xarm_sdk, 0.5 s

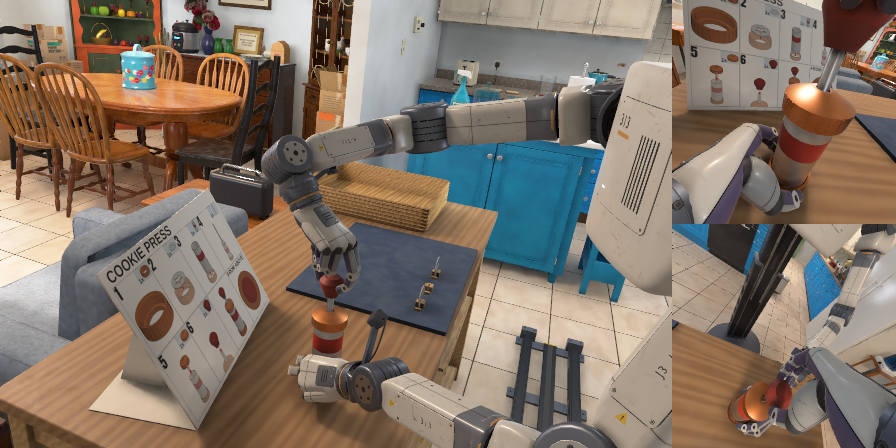R 527 -90 216, -1 -1 -100, -84 54 0, 37, tips 15 20 124, 24 72 126, 6 71 125, -10 43 56, -22 42 51. L 525 -84 19, -4 -74 -67, -100 5 0, 58, tips 15 -10 124, 24 -84 125, 7 -84 125, -11 -43 56, -22 -42 51. Base. Camera 483 718 656, 5 -92 -38, -99 -9 8
right.set_servo_cartesian([527.0, -90.0, 216.2, 179.8, -1.0, -122.9])
right.set_gripper_position(324)
right.move_thumb(15.3, 19.9, 124.4)
right.move_index(23.7, 71.7, 125.7)
right.move_middle(5.9, 71.3, 125.5)
right.move_ring(-10.0, 43.4, 55.5)
right.move_little(-21.9, 41.8, 50.5)
left.set_servo_cartesian([525.5, -84.3, 18.8, 179.9, -48.0, -92.8])
left.set_gripper_position(517)
left.move_thumb(15.1, -10.2, 124.3)
left.move_index(24.4, -83.7, 125.3)
left.move_middle(6.7, -83.6, 125.0)
left.move_ring(-10.5, -42.9, 56.1)
left.move_little(-22.0, -41.6, 50.9)
base.move(0.0, 0.0, 0.0)

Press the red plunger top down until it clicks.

right.set_servo_cartesian([527.4, -90.3, 216.2, 179.9, -0.9, -122.9])
right.set_gripper_position(194)
right.move_thumb(15.2, 30.8, 122.4)
right.move_index(22.7, 65.7, 124.7)
right.move_middle(5.9, 66.3, 124.5)
right.move_ring(-10.2, 43.7, 55.3)
right.move_little(-21.2, 41.0, 51.1)
left.set_servo_cartesian([525.6, -84.6, 18.9, 179.8, -48.0, -92.8])
left.set_gripper_position(383)
left.move_thumb(16.4, -26.2, 122.3)
left.move_index(23.1, -75.6, 124.3)
left.move_middle(6.3, -76.4, 123.9)
left.move_ring(-10.7, -43.2, 56.0)
left.move_little(-21.7, -41.6, 50.9)
